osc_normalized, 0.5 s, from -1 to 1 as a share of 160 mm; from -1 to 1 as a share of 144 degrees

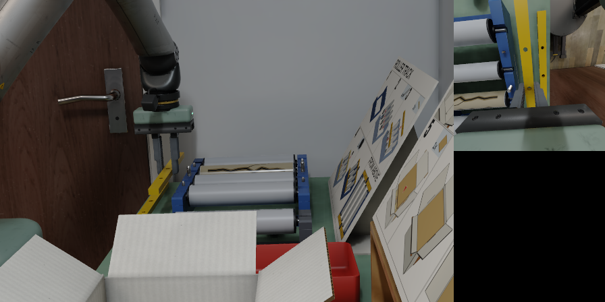R 338 359 79, 0 0 -100, -100 2 0, 18. Camera 575 -984 400, -9 97 -21, 100 7 -6

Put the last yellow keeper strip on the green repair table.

[-0.005, 0.002, -0.368, 0.000, 0.000, 0.000, 0.99]
